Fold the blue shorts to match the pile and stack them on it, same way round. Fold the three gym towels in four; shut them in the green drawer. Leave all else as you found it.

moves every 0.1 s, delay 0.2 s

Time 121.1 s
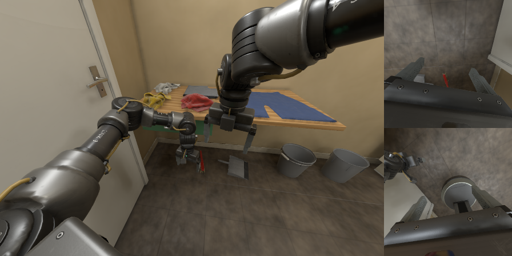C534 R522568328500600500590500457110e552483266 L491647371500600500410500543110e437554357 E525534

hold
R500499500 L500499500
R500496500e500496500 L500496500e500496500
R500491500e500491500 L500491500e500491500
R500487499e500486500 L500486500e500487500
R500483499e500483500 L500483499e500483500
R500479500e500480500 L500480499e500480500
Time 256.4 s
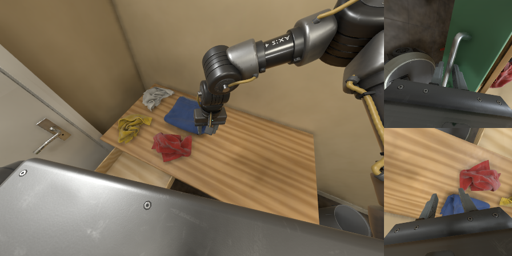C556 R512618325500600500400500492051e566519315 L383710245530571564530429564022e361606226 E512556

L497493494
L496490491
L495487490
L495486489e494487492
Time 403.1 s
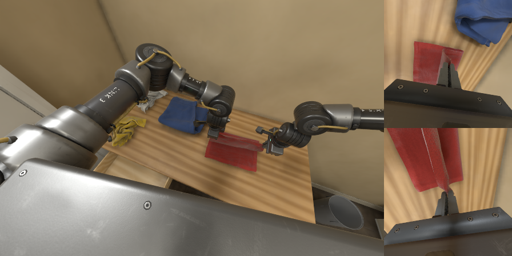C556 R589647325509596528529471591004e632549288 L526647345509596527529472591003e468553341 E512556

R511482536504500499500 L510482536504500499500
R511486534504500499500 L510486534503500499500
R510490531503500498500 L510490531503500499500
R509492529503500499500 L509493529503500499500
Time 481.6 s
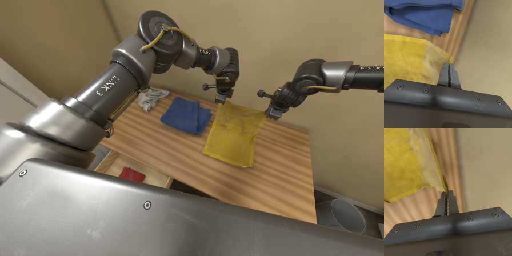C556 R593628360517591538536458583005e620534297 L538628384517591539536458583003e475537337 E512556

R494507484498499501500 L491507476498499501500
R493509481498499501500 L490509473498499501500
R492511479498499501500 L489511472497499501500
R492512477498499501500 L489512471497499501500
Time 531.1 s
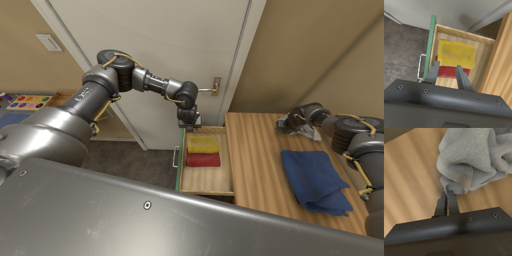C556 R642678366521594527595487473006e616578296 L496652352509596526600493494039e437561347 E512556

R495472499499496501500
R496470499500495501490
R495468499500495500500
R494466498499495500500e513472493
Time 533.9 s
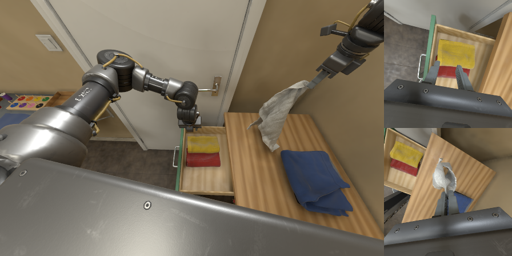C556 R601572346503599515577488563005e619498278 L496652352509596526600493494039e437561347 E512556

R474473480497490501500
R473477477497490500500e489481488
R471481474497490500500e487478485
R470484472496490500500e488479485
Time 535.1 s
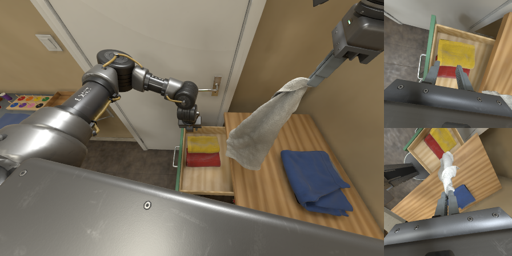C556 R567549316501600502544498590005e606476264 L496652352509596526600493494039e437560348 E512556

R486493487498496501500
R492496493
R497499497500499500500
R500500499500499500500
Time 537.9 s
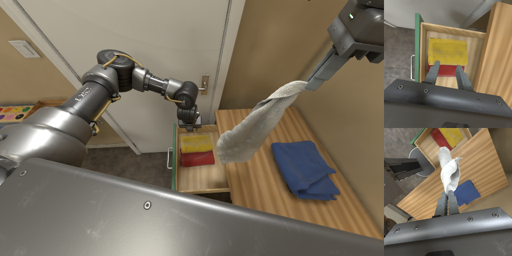C556 R561546310500600500538500592005e603474264 L497652352509596526600493494039e435560346 E512556

B500500434
R501500499500501500500 L501499500 B500500429
Re499498498 B500500425
B500500423
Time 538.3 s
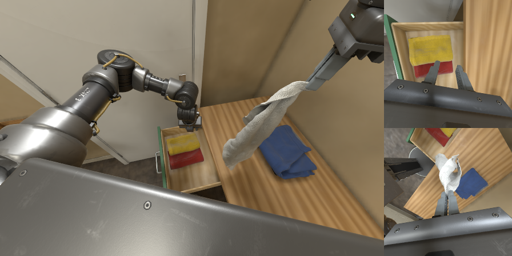C556 R561546310500600500538500592005e604474262 L497652352509596526600493494039e437561347 E512556

L500500499 B500500419
R499499498 B500500417
B500500418
R500499499 B500500417
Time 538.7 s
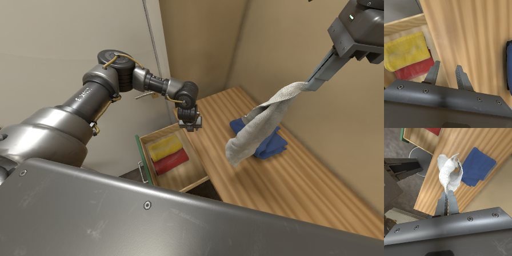C556 R561546310500600500538500592005e603474264 L497652352509596526600493494039e433561345 E512556

B500500418
B500500421
B500500424
B500500427
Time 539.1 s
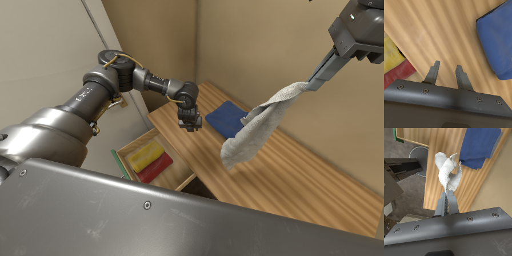C556 R561546310500600500538500592005e604474261 L497652352509596526600493494039e437561347 E512556

B500500432
B500500438
B500500444
B500500451
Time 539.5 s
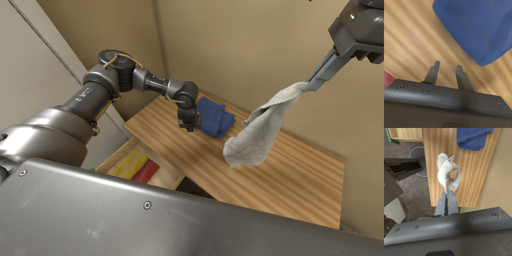C556 R561546310500600500538500592005e603474264 L497652352509596526600493494039e434561346 E512556

B500500458
L498500500 B500500467
R498500501 B500500474
B500500483
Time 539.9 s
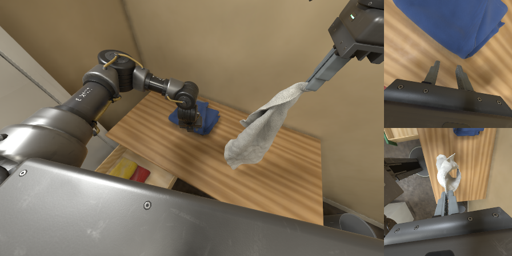C556 R561546310500600500538500592005e604474261 L497652352509596526600493494039e437561347 E512556

R498499501 L499500500 B500500492
hold
hold
hold
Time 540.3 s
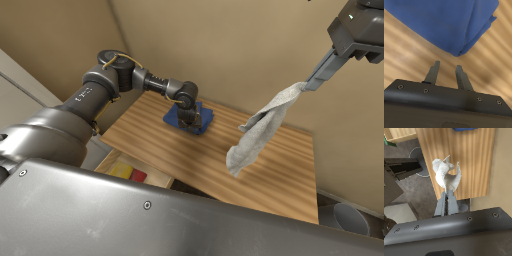C556 R561546310500600500538500592005e603474261 L496652352509596526600493494039e437561347 E512556

hold
hold
hold
hold
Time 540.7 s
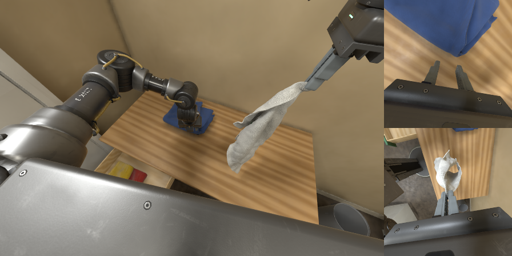C556 R561546310500600500538500592005e603474261 L497652352509596526600493494039e437561347 E512556

hold
hold
hold
hold
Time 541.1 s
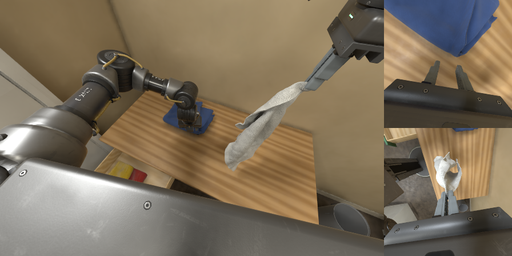C556 R561546310500600500538500592005e604474261 L497652352509596526600493494039e437561347 E512556

hold
hold
hold
hold
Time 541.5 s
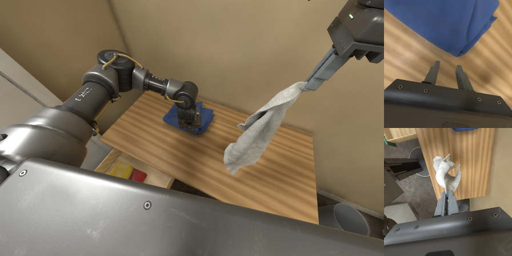C556 R561546310500600500538500592005e603474261 L497652352509596526600493494039e437561347 E512556

hold
hold
hold
hold
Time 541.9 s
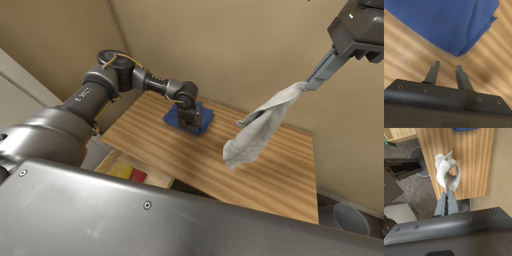C556 R561546310500600500538500592005e603474261 L497652352509596526600493494039e437561347 E512556

hold
hold
hold
hold
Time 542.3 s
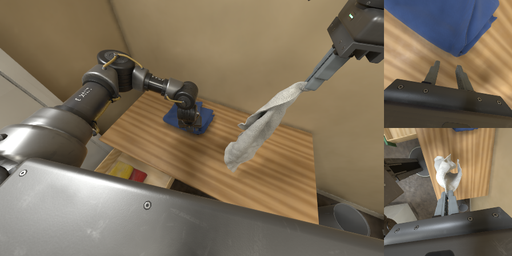C556 R561546310500600500538500592005e603474261 L497652352509596526600493494039e437561347 E512556

hold
hold
hold
hold
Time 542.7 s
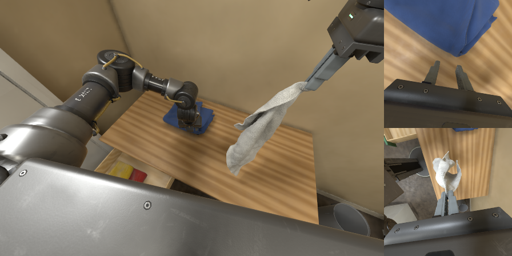C556 R561546310500600500538500592005e603474261 L497652352509596526600493494039e437561347 E512556

hold
hold
hold
hold
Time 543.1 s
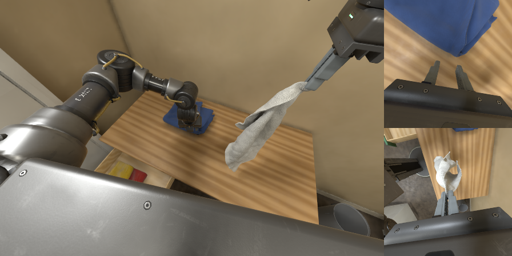C556 R561546310500600500538500592005e603474261 L497652352509596526600493494039e437561347 E512556

hold
hold
hold
hold
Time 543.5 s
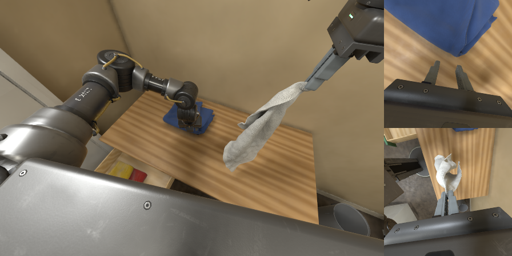C556 R561546310500600500538500592005e603474261 L497652352509596526600493494039e437561347 E512556

hold
hold
hold
hold
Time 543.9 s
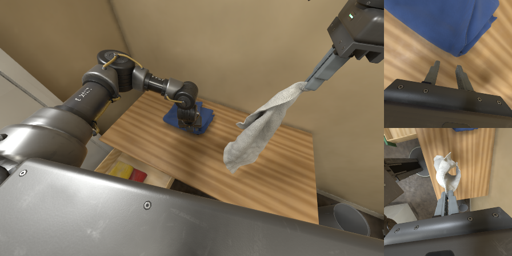C556 R561546310500600500538500592005e603474261 L497652352509596526600493494039e437561347 E512556

hold
hold
hold
hold
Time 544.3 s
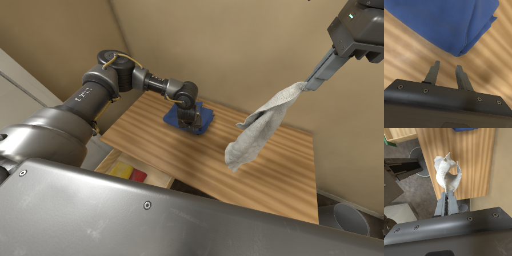C556 R561546310500600500538500592005e603474261 L497652352509596526600493494039e437561347 E512556

hold
hold
hold
hold
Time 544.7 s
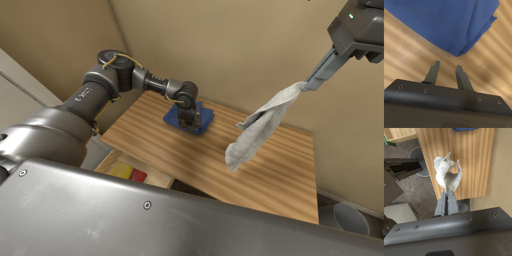C556 R561546310500600500538500592005e603474261 L497652352509596526600493494039e437561347 E512556

hold
hold
hold
hold
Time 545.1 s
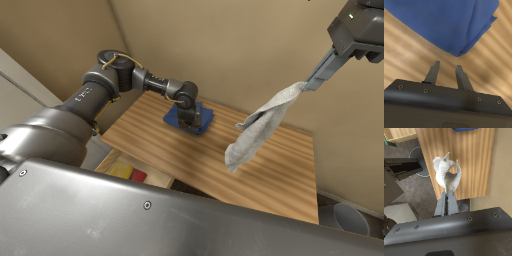C556 R561546310500600500538500592005e603474261 L497652352509596526600493494039e437561347 E512556

hold
hold
hold
hold
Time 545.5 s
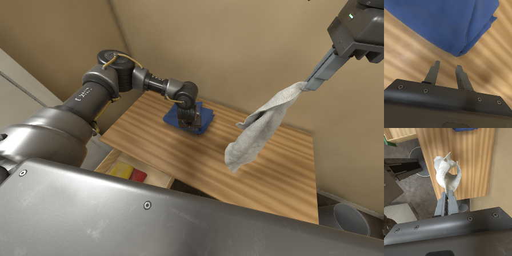C556 R561546310500600500538500592005e603474261 L497652352509596526600493494039e437561347 E512556

hold
hold
hold
hold
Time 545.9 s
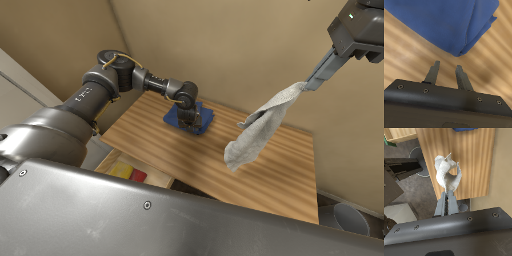C556 R561546310500600500538500592005e603474261 L497652352509596526600493494039e437561347 E512556

hold
hold
hold
hold
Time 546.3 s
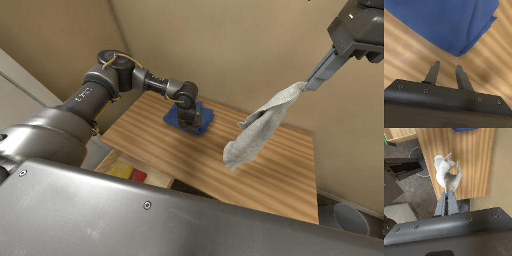C556 R561546310500600500538500592005e603474261 L497652352509596526600493494039e437561347 E512556

hold
hold
hold
hold
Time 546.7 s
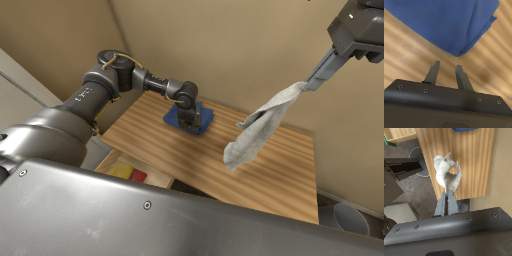C556 R561546310500600500538500592005e603474261 L497652352509596526600493494039e437561347 E512556

hold
hold
hold
hold
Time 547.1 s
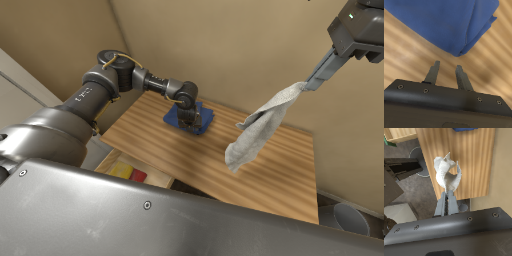C556 R561546310500600500538500592005e603474261 L497652352509596526600493494039e437561347 E512556

hold
hold
hold
hold
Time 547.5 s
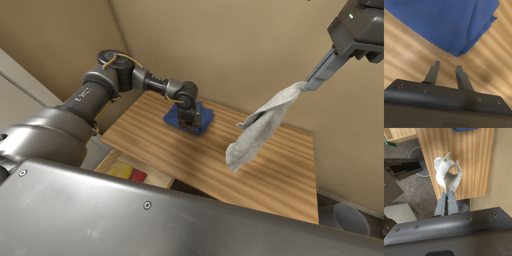C556 R561546310500600500538500592005e603474261 L497652352509596526600493494039e437561347 E512556

hold
hold
hold
hold
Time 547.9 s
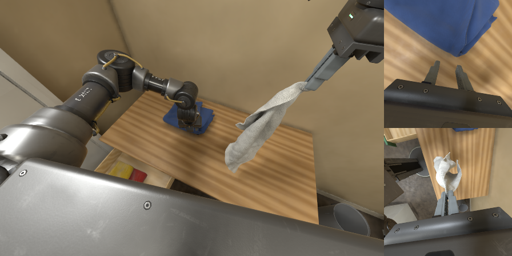C556 R561546310500600500538500592005e603474261 L497652352509596526600493494039e437561347 E512556

hold
hold
hold
L501496499498498500500
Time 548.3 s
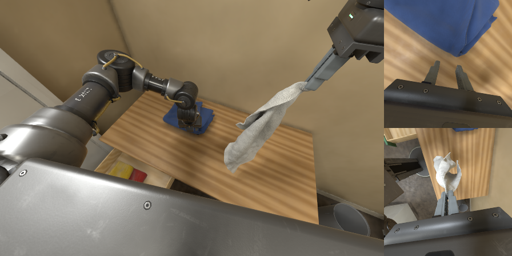C556 R561546310500600500538500592005e603474261 L497652352509596526600493494039e437561347 E512556

L502491498496496499500
L503487498493494498500
L504485497490492498503
L505482496487490498500
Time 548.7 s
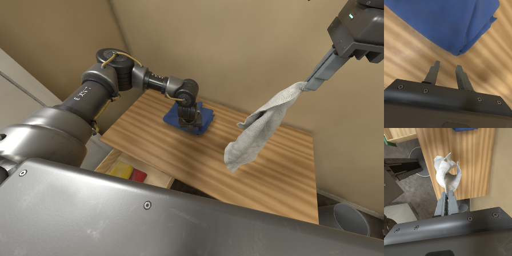C556 R561546310500600500538500592005e603474261 L497649351509597521600491499039e436559348 E512556

L505480495486488498500e499485501
L505479495485488497500e499483502
L506477496485488497500e497482501
L506477495485488497500e496485501
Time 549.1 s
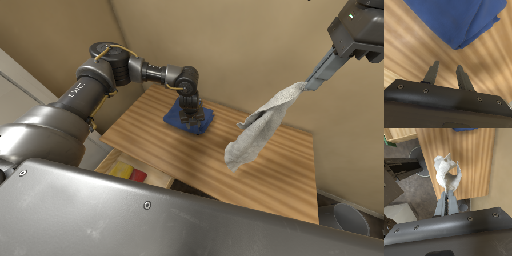C556 R561546310500600500538500592005e604474261 L499643350509599506598490514042e436555348 E512556

L507477495485488497500e497486500
L507477495485488497500
L507476496485487498500
L507477495485487498500
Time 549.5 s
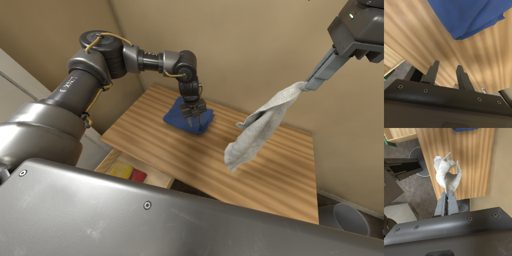C556 R561546310500600500538500592005e603473261 L502632348515598484593491536042e434547348 E512556

L509477494485488497503e497493500
L510477493487488494500
L511477492490487492500
L512478491490487491500
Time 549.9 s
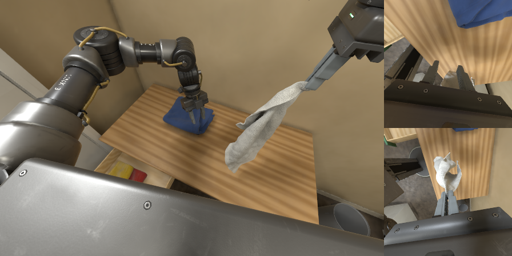C556 R561546310500600500538500592005e603474261 L506622345524592468585496553045e432546348 E512556

L513476490490487490500
L513476490491487490500
L513476491491487490500
L513477491490487490503
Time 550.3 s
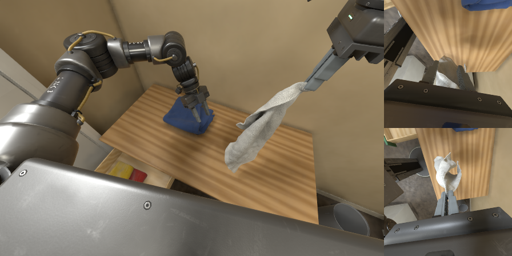C556 R561546310500600500538500592005e604474261 L511613342542583463572494569045e423550347 E512556

L513477491490487490500
L513477491491488491500
L513477492491488491500
L512479493491488491500
